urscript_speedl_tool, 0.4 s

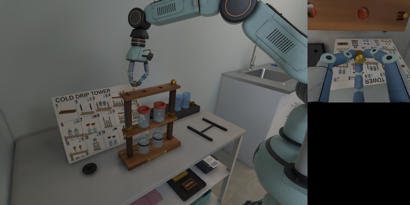R -74 230 696, -8 98 -18, -99 -10 -12, 18, tips 0 -14 146, 15 10 146, -16 10 145. Base. Camera 568, 1 42 91, 100 -3 0

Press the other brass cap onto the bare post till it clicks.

speedl(in_tool([0.194, 0.061, -0.050, 0.00, -0.01, 0.06]), a=5)
rq_move(215)
set_thumb([0.000, 0.000, 0.000])
set_index([0.000, 0.000, 0.000])
set_middle([0.000, 0.000, 0.000])
set_base([0.000, 0.000, 0.000])
